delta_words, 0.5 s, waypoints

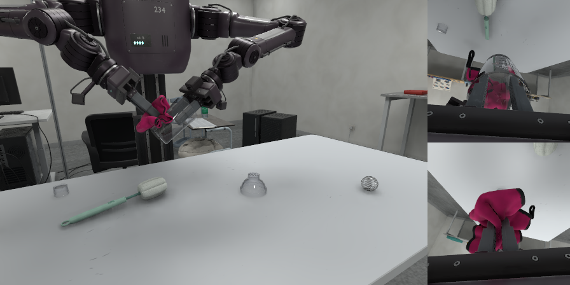R -150 94 603, 71 70 7, -39 32 86, 8. L -99 108 626, -64 58 -49, 66 10 -75, 32. Base. Camera 336, -1 27 96, 100 2 0

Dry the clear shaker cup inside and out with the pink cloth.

R left 3 down 6 away 8 tipnear 8 cw 7 tipright 6 close 4 L right 1 up 2 near 3 tipaway 41 ccw 37 tipleft 32 open 14 B500500500
